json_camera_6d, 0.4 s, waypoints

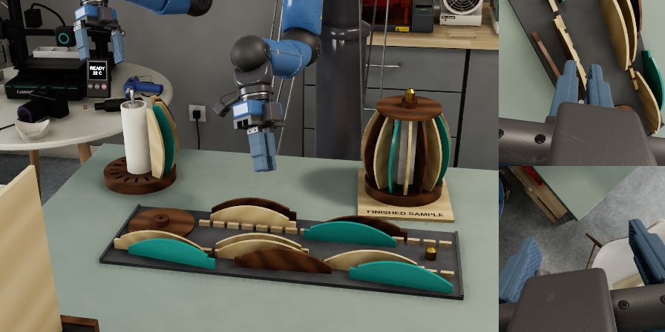R -367 -274 1787, 16 98 -10, -67 4 -74, 94. L 30 -2 1388, 12 98 -12, -70 0 -72, 13. Base. Camera 1593, -2 -90 -43
{"right": {"position": [-0.367, -0.274, 1.787], "rotation": [0.728, -0.187, -0.660, -0.667, 0.036, -0.745], "gripper": 0.094}, "left": {"position": [0.030, -0.002, 1.388], "rotation": [0.705, -0.174, -0.688, -0.698, 0.000, -0.716], "gripper": 0.013}, "base": [0.000, 0.000, 0.000]}

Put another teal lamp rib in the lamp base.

{"right": {"position": [-0.367, -0.274, 1.787], "rotation": [0.728, -0.186, -0.660, -0.666, 0.036, -0.745], "gripper": 0.094}, "left": {"position": [0.147, 0.048, 1.341], "rotation": [0.899, 0.001, -0.438, -0.425, 0.242, -0.872], "gripper": 0.013}, "base": [0.000, 0.000, 0.000]}
